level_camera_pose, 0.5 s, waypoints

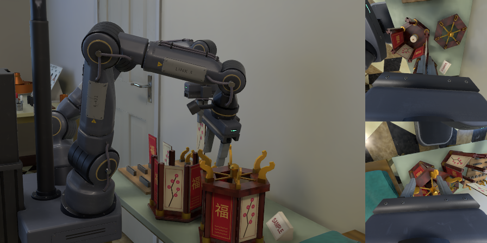R 90 349 1158, -14 96 26, -45 -30 84, 56. L 70 323 1477, 0 100 0, 95 0 31, 3. Base. Camera 642, 1 22 98, 100 -2 0
R523587539486596526455470584056 L518581619500600500595500531003 B500500500

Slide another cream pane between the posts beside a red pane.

L517584619500600500595500531000
